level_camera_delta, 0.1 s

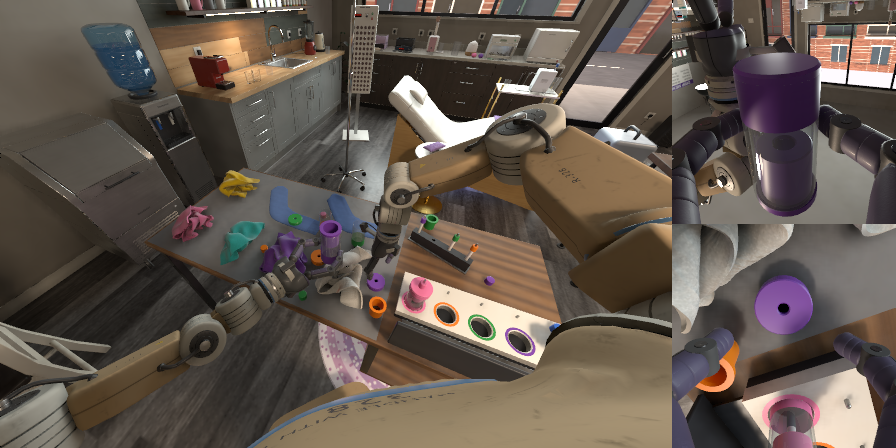R 138 579 384, 0 100 -1, 73 0 68, 69, tips 0 -43 146, 0 43 146. L -11 432 346, 74 0 68, -68 0 74, 42, tips 0 27 145, 0 -31 146. Base. Head -22 46. Camera 1513, 1 71 70, 100 -1 0

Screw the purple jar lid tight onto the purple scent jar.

R500510499501500500501t500500500i500500500 L500500499500500500485t500472488i500542482 B500500500
